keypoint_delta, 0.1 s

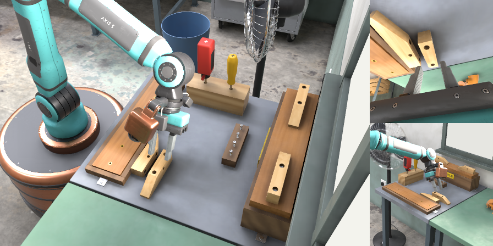R -91 726 570, -21 86 -46, 91 0 -41, 38. Camera 800, -3 73 68, 100 3 0

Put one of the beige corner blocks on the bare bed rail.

R494525486
